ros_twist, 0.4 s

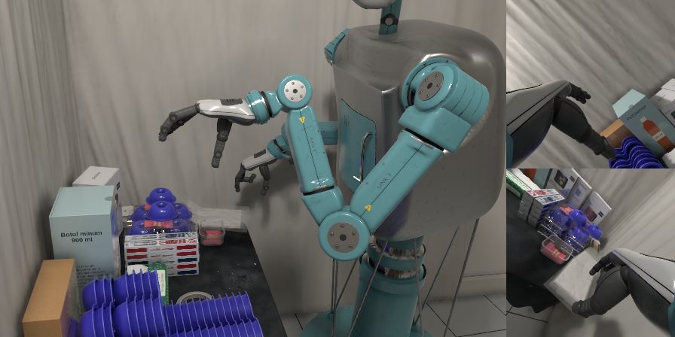R 321 -341 118, 8 -2 -100, 98 -20 8, 43, tips 15 7 124, 15 86 125, 6 44 74. L 540 94 426, 53 0 -85, -85 0 -53, 96, tips 15 12 123, 21 -106 124, 4 -106 125. Camera 610 962 755, -20 -90 -39, -98 20 5

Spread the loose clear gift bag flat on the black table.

right_twist: {linear: {x: 0.012, y: -0.007, z: -0.071}, angular: {x: -0.06, y: -0.40, z: 0.25}}
right_gripper: {position: 0.043}
right_thumb: {thumb_x: 0.000, thumb_y: 0.000, thumb_z: 0.000}
right_index: {index_x: 0.000, index_y: 0.000, index_z: 0.000}
right_middle: {middle_x: 0.000, middle_y: 0.000, middle_z: 0.000}
left_twist: {linear: {x: 0.000, y: 0.000, z: 0.000}, angular: {x: 0.00, y: 0.00, z: 0.00}}
left_gripper: {position: 0.096}
left_thumb: {thumb_x: 0.000, thumb_y: 0.000, thumb_z: 0.000}
left_index: {index_x: 0.000, index_y: 0.000, index_z: 0.000}
left_middle: {middle_x: 0.000, middle_y: 0.000, middle_z: 0.000}
